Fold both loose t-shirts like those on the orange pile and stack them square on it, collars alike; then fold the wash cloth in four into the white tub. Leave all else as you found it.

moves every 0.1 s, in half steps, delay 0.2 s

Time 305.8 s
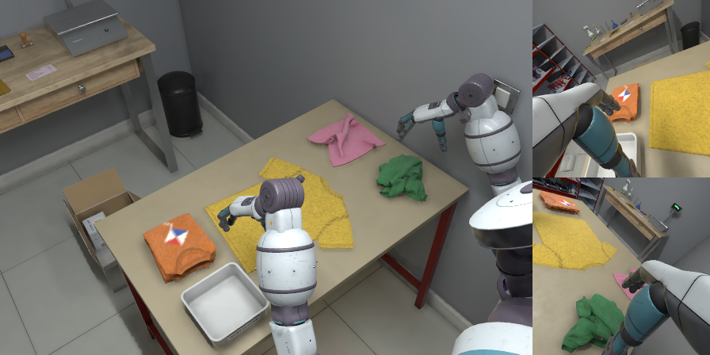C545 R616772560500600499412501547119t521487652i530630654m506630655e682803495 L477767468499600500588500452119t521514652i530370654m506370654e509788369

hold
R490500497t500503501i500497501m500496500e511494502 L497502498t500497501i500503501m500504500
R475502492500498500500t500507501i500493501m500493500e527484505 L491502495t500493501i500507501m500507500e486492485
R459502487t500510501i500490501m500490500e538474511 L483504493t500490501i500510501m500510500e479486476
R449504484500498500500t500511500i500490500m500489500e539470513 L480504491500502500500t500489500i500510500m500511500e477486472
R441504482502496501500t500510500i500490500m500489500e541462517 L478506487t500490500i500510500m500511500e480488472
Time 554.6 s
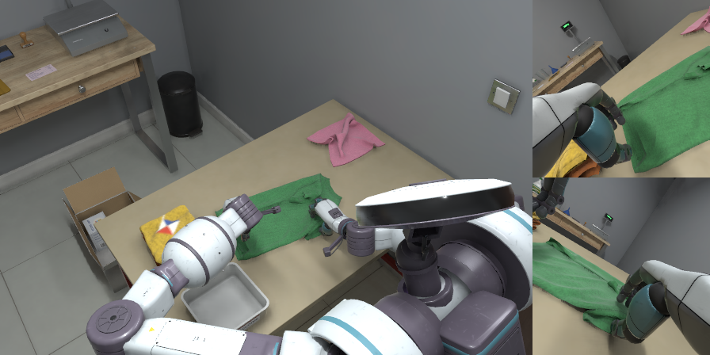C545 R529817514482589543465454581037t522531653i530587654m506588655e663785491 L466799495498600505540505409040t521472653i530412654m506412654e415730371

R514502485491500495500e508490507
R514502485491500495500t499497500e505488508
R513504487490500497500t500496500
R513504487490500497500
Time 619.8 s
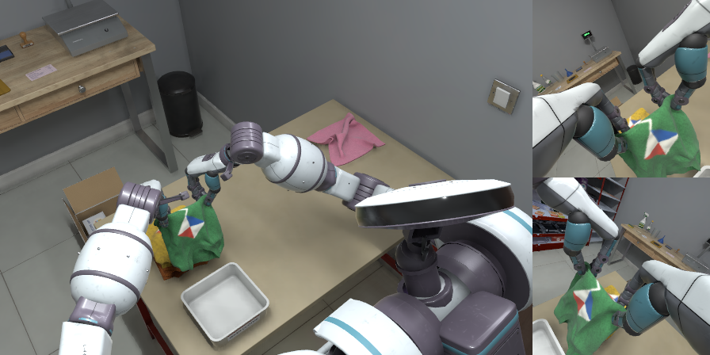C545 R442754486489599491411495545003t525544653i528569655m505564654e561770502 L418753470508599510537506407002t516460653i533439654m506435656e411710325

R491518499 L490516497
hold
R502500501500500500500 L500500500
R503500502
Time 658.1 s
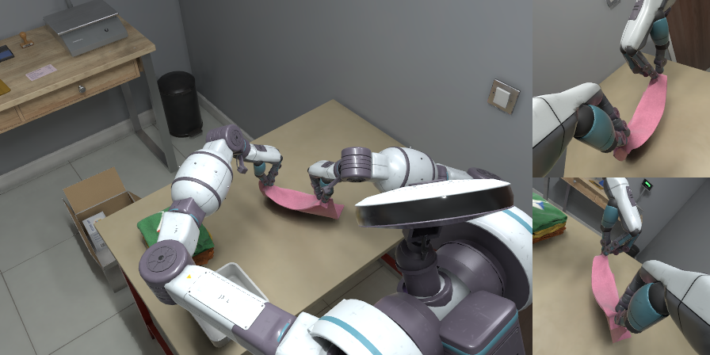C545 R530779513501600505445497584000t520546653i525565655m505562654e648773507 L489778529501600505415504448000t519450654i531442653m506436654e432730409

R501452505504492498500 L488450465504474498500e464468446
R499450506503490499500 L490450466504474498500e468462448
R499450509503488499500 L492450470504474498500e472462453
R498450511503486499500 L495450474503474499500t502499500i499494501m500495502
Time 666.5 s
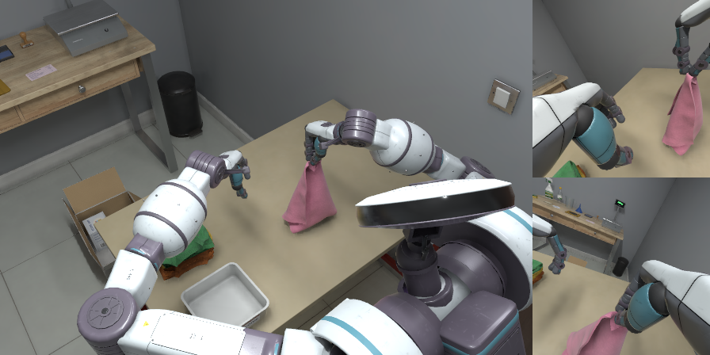C545 R521753526477597506461485591000t519546653i525565655m505562654e639770511 L471764509527596509504508400049t521477653i530407654m506407654e414719371

R491498511497514510500 L495516497499474486500
R491498511499514509500e491506499 L498516499501472487500
R489498510499514509500e490504501 L501516498504472489500
R489498510499512509500e486506501 L503516499506472490500e499516486
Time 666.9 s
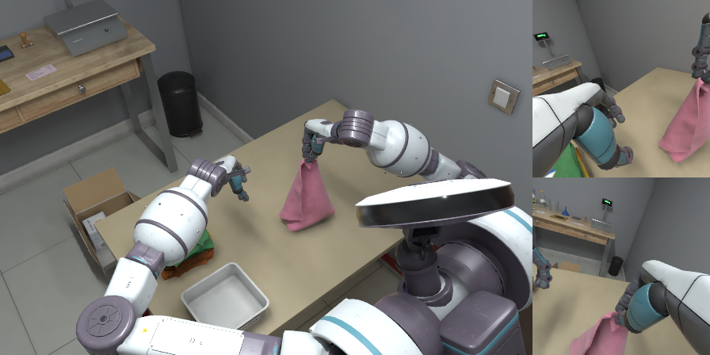C545 R519752529471595507473484595000t519546653i525565655m505562654e636772511 L470767509535593515527506404049t521477653i530407654m506407654e414722368

R489498510500512507500 L503518499506472490500
R491498511500514507500 L504518500506472490500
R491498511500514507500 L506520501506472490500
R490500508499512506500 L509520501508472491500
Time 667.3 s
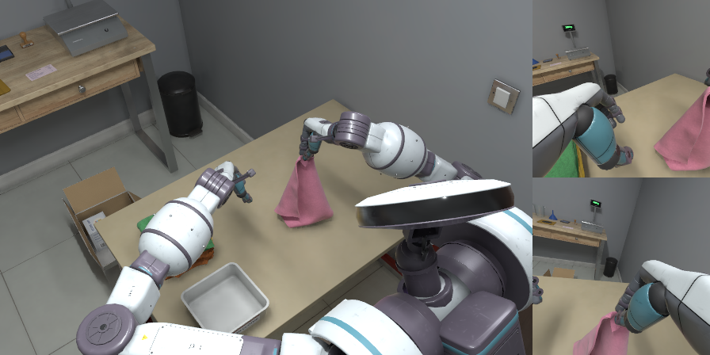C545 R517752531467594510482484597000t519546653i525565655m505562654e633773511 L471770509537589525544507410049t521477653i530407654m506407654e413727366

R489500510500512507500 L511520502508472491500
R489500510500514507500 L512520503506472490500
R490500508500514507500 L513522505506472490500e509534512
R490500508499512509500 L517522507506474490500
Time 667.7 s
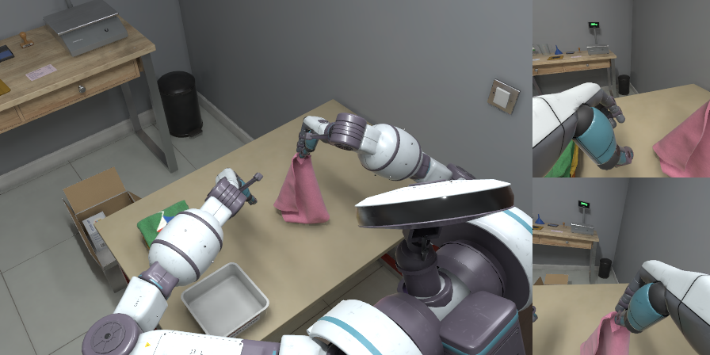C545 R514752533463592512491483598000t519546653i525565655m505562654e629775510 L473774510538585538562507422049t521477653i530407654m506407654e415735366

R492500509499512509500 L518522508506472490500
R492500509500514507500 L520522509506472490500
R490500508499512506500 L522522510506472490500
R490500508499512506500 L523522511505474491500
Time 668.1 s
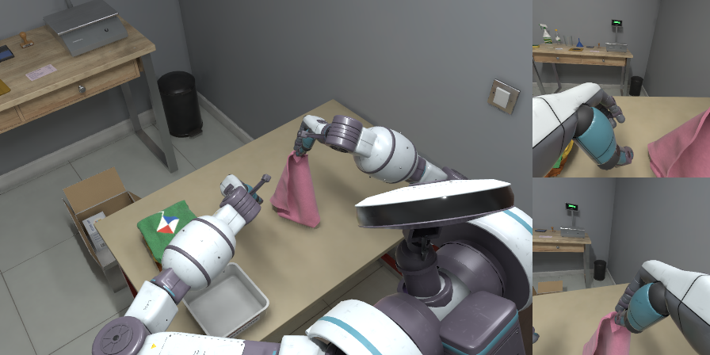C545 R513751535459590516502484599000t519546653i525565655m505562654e626777510 L476778512536580549576505436049t521477653i530407654m506407654e417744369

R492500509500512507500 L522520510505476491500
R493500508501510505500 L523518509504478493500e519532530
R494500506500508504500 L521518508504480493500e518526529
R495498504500508504500 L520514509505484496500
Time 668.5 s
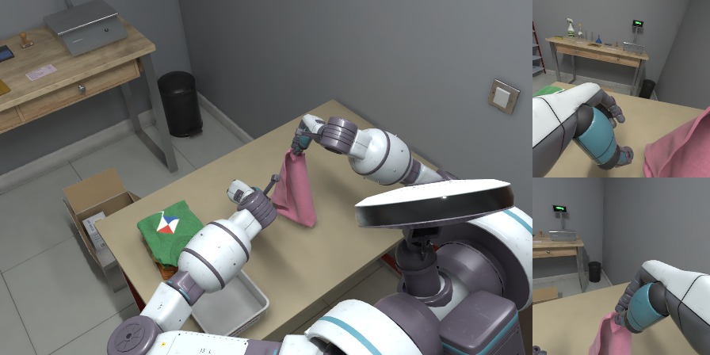C545 R510751537456588519510484598000t519546653i525565655m505562654e623779509 L480781515531575558587502450049t521477653i530407654m506407654e421752375

R495500504500506504500 L517514507503486495500
R496500502501504503500
L503502502
hold
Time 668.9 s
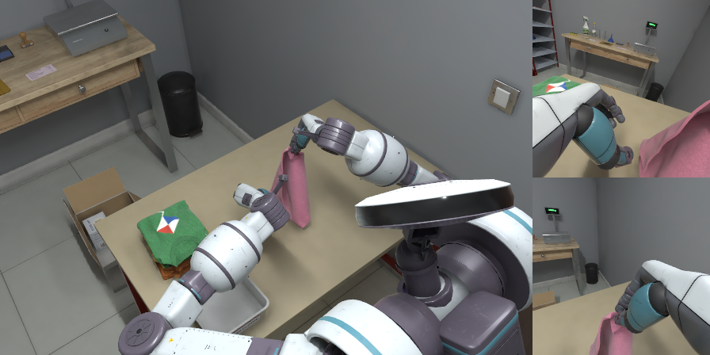C545 R510751538455587520515485598000t519546653i525565655m505562654e621780509 L484784516528573562591499459049t521477653i530407654m506407654e424757379

hold
hold
hold
hold
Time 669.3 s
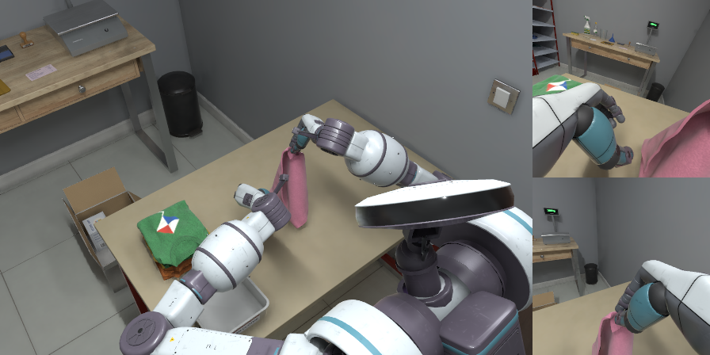C545 R509751538455587521515485598000t519546653i525565655m505562654e621780509 L484783516528573562591500459049t521477653i530407654m506407654e424756379

hold
hold
hold
hold
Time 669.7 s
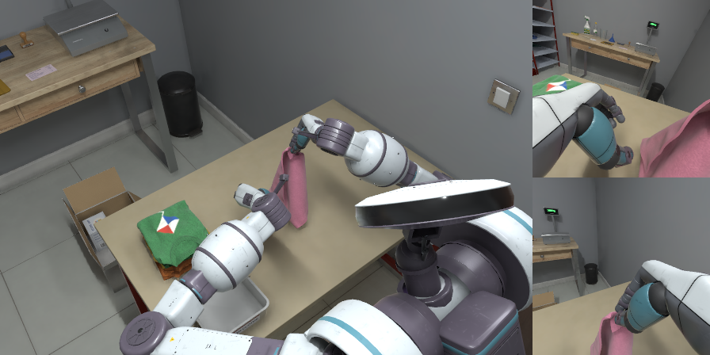C545 R509751538455587521515485598000t519546653i525565655m505562654e621780509 L484784516528573562591500459049t521477653i530407654m506407654e424756379

hold
hold
hold
hold
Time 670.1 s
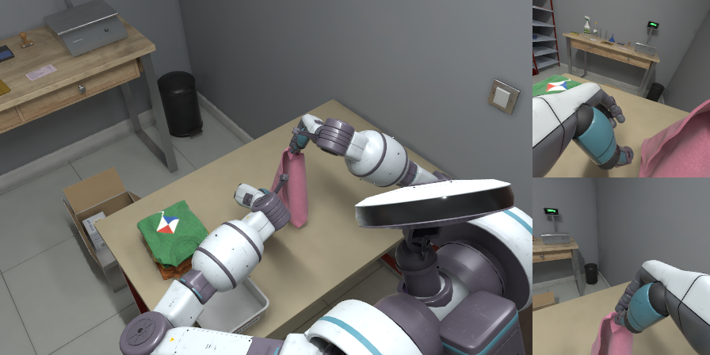C545 R509751538455587521515485598000t519546653i525565655m505562654e621780509 L484783516528573562591500459049t521477653i530407654m506407654e424756379

hold
hold
hold
hold
